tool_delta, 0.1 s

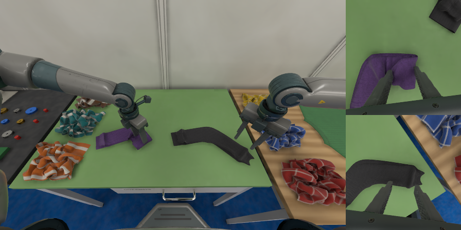R 298 465 272, 0 100 1, 71 1 -70, 57. L -160 541 337, 3 100 -1, 77 -3 -64, 55. Base. Head 0 48. Camera 1373, 0 75 67, 100 0 0

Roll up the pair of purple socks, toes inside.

R500500500 L500501484500500500500 B500500500
